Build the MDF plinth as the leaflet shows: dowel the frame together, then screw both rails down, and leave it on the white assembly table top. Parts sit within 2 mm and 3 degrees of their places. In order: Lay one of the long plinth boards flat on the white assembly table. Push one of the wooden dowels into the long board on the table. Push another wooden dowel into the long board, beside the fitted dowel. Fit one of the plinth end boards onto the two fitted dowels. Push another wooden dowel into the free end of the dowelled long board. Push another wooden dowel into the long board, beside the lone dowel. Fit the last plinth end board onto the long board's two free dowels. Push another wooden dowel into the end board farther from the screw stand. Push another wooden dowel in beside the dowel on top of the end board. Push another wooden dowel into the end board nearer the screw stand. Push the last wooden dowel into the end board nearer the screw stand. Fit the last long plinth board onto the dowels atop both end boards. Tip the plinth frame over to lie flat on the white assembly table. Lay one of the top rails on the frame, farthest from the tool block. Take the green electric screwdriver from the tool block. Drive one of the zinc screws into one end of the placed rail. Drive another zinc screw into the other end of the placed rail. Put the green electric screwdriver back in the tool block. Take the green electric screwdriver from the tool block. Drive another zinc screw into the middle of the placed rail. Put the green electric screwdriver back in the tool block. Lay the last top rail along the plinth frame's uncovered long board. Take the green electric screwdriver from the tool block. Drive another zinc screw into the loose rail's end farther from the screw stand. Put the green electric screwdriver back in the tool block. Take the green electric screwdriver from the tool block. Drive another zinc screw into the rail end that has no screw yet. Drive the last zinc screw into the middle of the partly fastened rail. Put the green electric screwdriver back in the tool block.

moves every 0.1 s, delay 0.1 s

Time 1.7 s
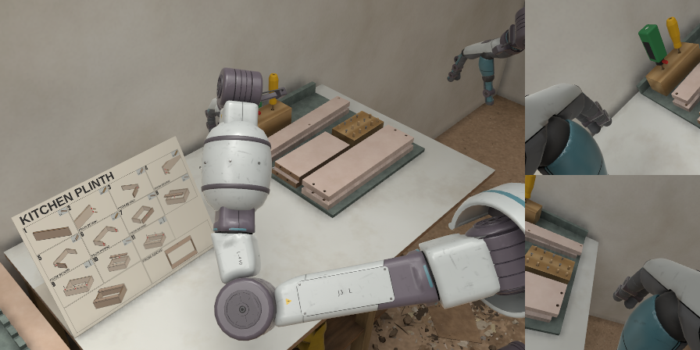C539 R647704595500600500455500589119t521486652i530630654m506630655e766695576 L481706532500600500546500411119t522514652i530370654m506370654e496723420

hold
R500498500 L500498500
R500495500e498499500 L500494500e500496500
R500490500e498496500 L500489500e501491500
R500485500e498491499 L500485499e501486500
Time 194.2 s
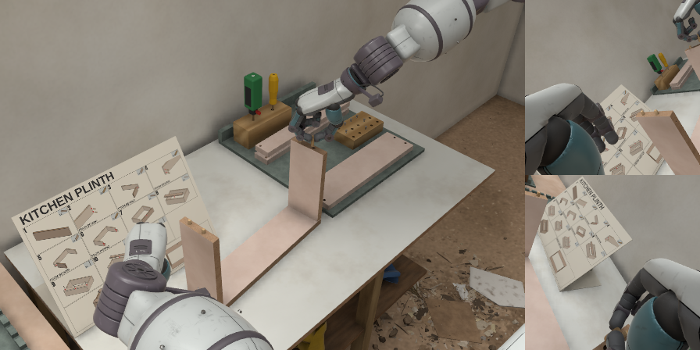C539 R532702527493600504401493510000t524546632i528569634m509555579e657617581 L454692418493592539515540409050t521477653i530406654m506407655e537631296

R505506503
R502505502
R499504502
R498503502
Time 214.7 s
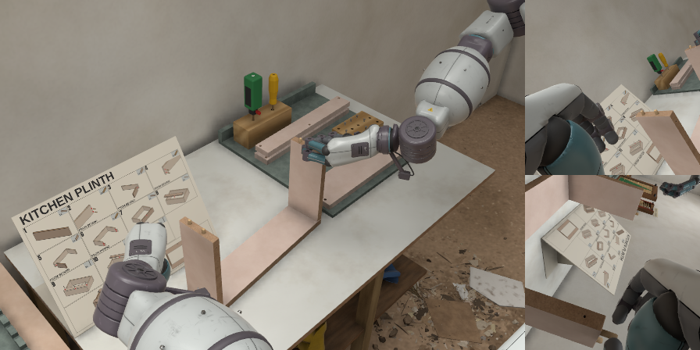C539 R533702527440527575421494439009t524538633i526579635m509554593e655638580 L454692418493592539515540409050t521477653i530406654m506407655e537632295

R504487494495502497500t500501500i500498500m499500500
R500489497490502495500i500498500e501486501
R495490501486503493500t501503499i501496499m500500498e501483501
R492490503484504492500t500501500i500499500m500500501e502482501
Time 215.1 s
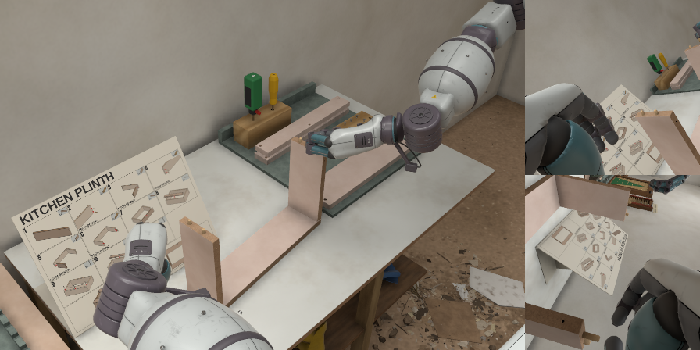C539 R534697525444539573419492442006t524539633i526576635m508554592e656634580 L454692418493592539515540409050t521477653i530406654m506407655e537632295

R492491503483504492500t500501500i500498500m500501500e502482501
R493491503483504492500i500502501m500500502e503482502
R494493504484504492500t500500501e503484502
R495495504484503492500i500501500m500500501e504485501
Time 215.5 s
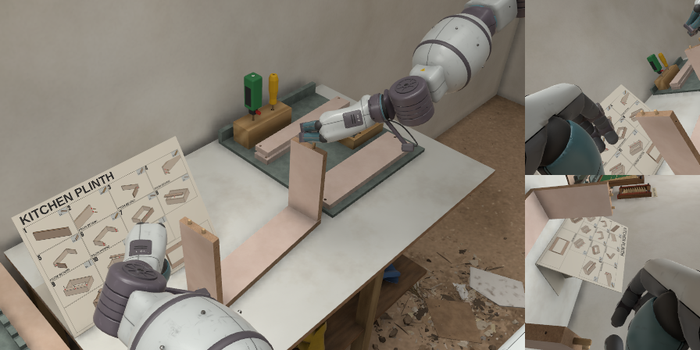C539 R532695526454562564414488450004t524540633i527575635m508554593e657626581 L454692418493592539515540409050t521477653i530406654m506407655e537631296

R495496503483503492500
R495496503483504492500
R496498503483504492500
R496498504484504492500
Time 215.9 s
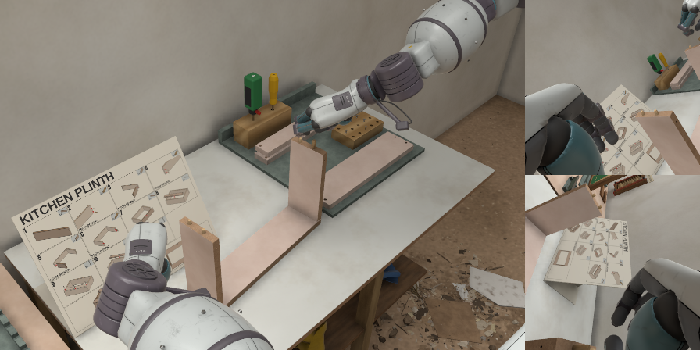C539 R530694526466581548410487458005t524540633i527576635m508554593e658621581 L454692418493592539515540409050t521477653i530406654m506407655e537631296

R496499504484503492500
R496499504483503492500e501486500
R497500504483504492500
R497500504484504492500
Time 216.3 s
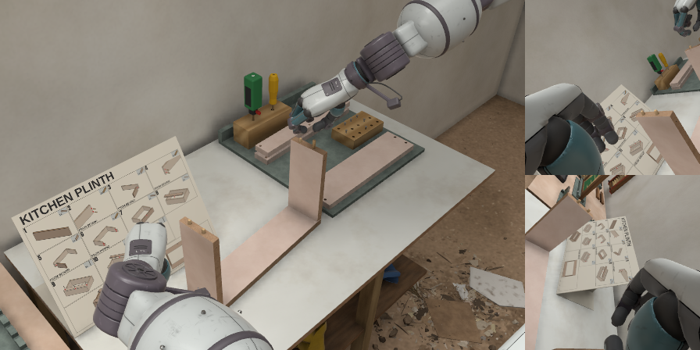C539 R529694527478594528407488466005t524540633i527576635m508554593e659616581 L454692418493592539515540409050t521477653i530406654m506407655e537631296

R497501503484503492500
R497502503484503492500
R498505503486503493500
R499508502490503495500
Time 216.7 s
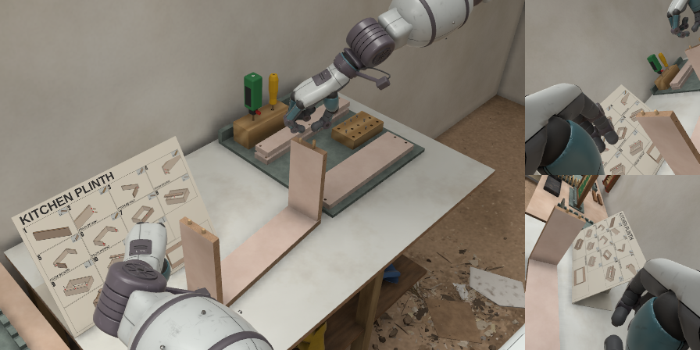C539 R528695528490599506404492473005t524540633i527576635m508554593e658613581 L454692418493592539515540409050t521477653i530406654m506407655e537632295

R500511501494502497500
R500508500
hold
hold
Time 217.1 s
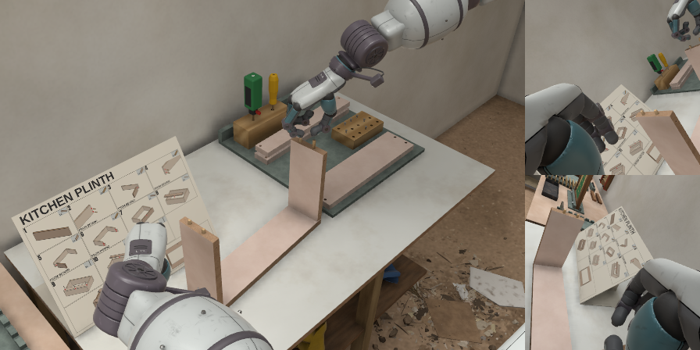C539 R528698528494600498403493476005t524540633i527576635m508554593e658615581 L454692418493592539515540409050t521477653i530406654m506407655e537632295

hold
R500507500500499501500e498500499
R500513500500498501500
R500514501
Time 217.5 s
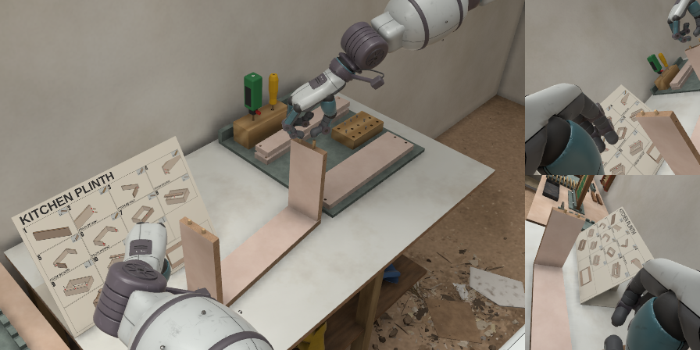C539 R528700527493600498403493475005t524540633i527576635m508554593e657615581 L454692418493592539515540409050t521477653i530406654m506407655e537631296

R501513501
R500511500500501500500
R500513500
R500514500
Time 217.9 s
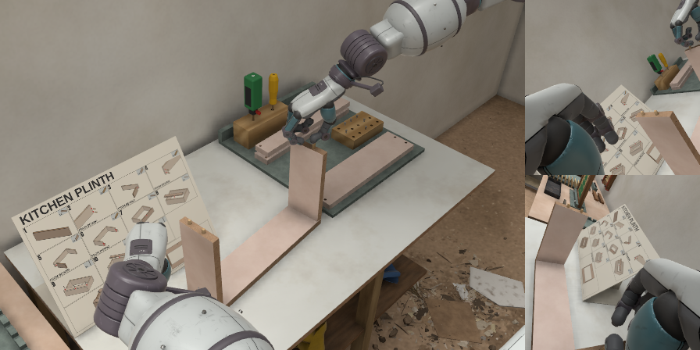C539 R529704528493600498403493475004t524541632i527576635m508554593e657617581 L455692418493592539515540409050t521477653i530406654m506407655e537631296

R499515500t500498502
R499516500
R499517501
R499517501
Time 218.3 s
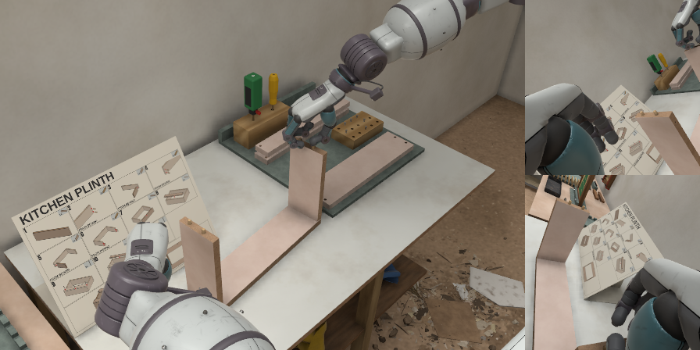C539 R529707527493600498403493475003t524542630i527576635m508554593e656619580 L455692418493592539515540409050t521477653i530406654m506407655e536631296

Rt500496506
Rt501495507
R498515501500500500500t501494508
R498514501t501491509i499503500
